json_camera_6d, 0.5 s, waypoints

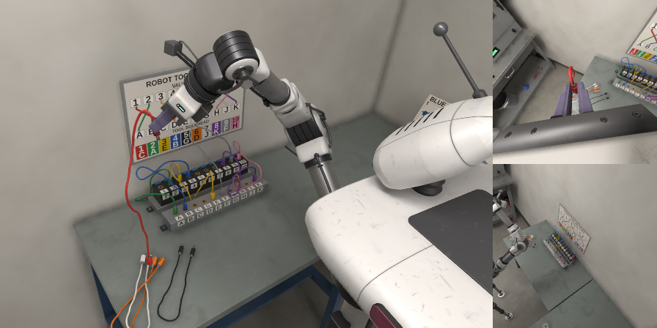R -174 -81 792, -70 45 55, 25 -57 78, 12. Base. Camera 1025, 6 -80 -60
{"arm": {"position": [-0.174, -0.081, 0.792], "rotation": [-0.666, -0.688, -0.288, 0.250, -0.570, 0.783], "gripper": 0.012}, "base": [0.000, 0.000, 0.000]}

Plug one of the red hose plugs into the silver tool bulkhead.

{"arm": {"position": [-0.174, -0.081, 0.792], "rotation": [-0.666, -0.688, -0.288, 0.250, -0.570, 0.783], "gripper": 0.000}, "base": [0.000, 0.000, 0.000]}
